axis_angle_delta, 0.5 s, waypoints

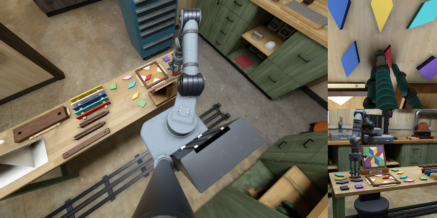R 506 -317 23, 0 0 -100, -66 -75 0, 45. Base. Camera -12 139 839, 31 -19 -93, -52 -85 0

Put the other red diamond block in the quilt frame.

position: 0.7 0.2 2.5; rotation: 0.55 0.82 0.13 0.3; gripper: 3.9
